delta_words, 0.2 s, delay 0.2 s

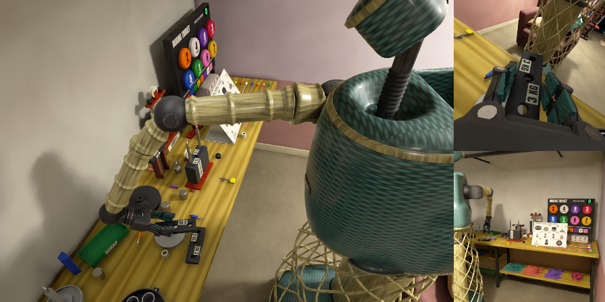R -306 1034 669, 85 53 8, 9 0 -100, 55. Base. Camera 1194, -5 69 72, 100 7 0

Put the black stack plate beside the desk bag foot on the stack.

R right 27 up 72 away 97 ccw 15 tipright 1 close 10 B500500500
